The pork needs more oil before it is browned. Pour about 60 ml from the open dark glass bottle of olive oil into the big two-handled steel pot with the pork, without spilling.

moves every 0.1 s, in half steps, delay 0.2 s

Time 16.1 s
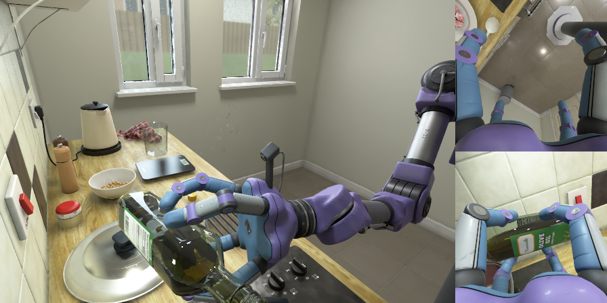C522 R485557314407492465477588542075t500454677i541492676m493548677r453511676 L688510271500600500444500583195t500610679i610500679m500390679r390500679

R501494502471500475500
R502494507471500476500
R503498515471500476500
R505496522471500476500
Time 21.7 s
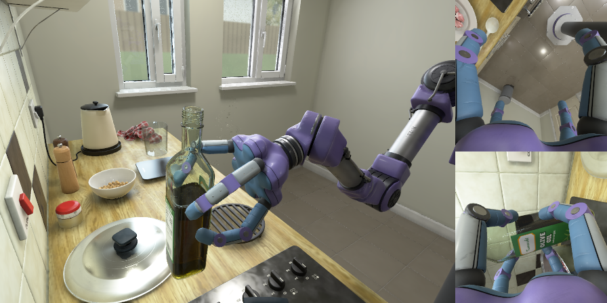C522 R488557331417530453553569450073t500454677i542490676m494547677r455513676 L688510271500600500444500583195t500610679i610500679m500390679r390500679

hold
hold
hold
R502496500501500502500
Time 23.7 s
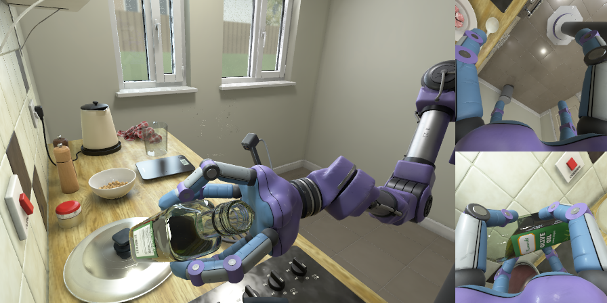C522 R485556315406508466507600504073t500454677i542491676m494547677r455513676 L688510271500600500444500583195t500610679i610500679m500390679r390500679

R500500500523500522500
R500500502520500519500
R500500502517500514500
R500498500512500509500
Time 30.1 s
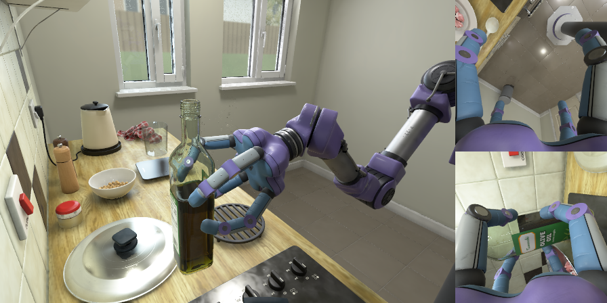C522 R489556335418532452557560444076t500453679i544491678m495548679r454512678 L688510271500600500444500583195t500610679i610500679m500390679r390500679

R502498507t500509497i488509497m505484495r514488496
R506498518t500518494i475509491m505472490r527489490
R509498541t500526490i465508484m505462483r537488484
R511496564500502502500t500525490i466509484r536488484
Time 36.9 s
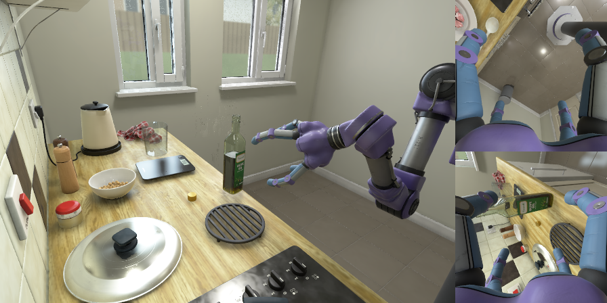C522 R539574423437553557480560423160t500410679i590500679m500590679r411500679 L688510271500600500444500583195t500610679i610500679m500390679r390500679

hold
hold
hold
hold
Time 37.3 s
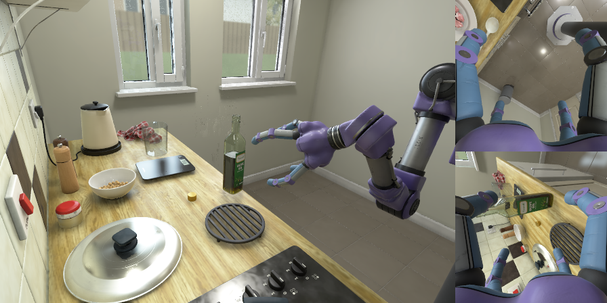C522 R539574423437553557480560423160t500410679i590500679m500590679r411500679 L688510271500600500444500583195t500610679i610500679m500390679r390500679

hold
hold
hold
hold
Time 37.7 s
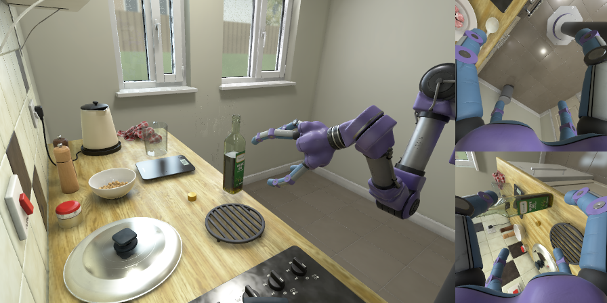C522 R539574423437553557480560423160t500410679i590500679m500590679r411500679 L688510271500600500444500583195t500610679i610500679m500390679r390500679

hold
hold
hold
hold
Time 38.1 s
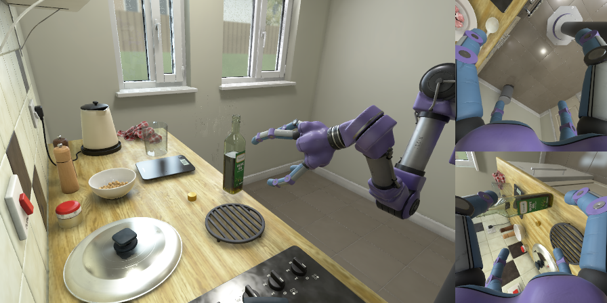C522 R539574423437553557480560423160t500410679i590500679m500590679r411500679 L688510271500600500444500583195t500610679i610500679m500390679r390500679

done
